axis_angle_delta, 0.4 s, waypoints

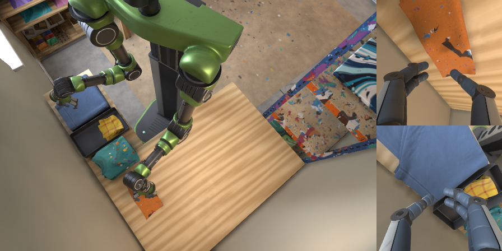R 363 -381 172, -2 3 -100, -53 85 3, 18, tips 0 -18 145, 12 17 146, -12 17 146. L 562 231 91, 39 0 -92, -56 80 -23, 42, tips 0 30 145, 12 -29 147, -12 -29 147. Base. Camera 484 355 1399, -29 -9 -95, -52 85 7

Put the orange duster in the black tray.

right position: -3.0 -4.5 0.0; rotation: 0.09 0.09 -0.99 7.4; gripper: 1.8; thumb: 0.0 0.0 0.0; index: 0.0 0.0 0.0; middle: 0.0 0.0 0.0
left position: -0.2 -1.1 -0.6; rotation: 0.23 0.40 -0.88 28.0; gripper: 4.2; thumb: 0.0 0.0 0.0; index: 0.0 0.0 0.0; middle: 0.0 0.0 0.0
base: 0.0 0.0 0.0
